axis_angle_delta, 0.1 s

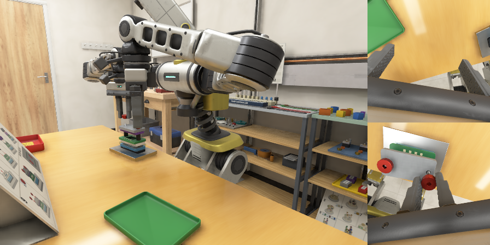R 284 -45 139, 0 0 -100, 68 -73 0, 24. L 331 226 180, 0 0 -100, -42 -91 0, 110. Base. Camera 530 752 290, -52 -82 -22, -84 54 0

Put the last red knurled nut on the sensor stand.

right rotation: 0.37 0.92 -0.15 0.3; gripper: 0.0
left position: 0.3 0.8 0.0; rotation: 0.00 0.00 1.00 2.0
base: 0.0 0.0 0.0
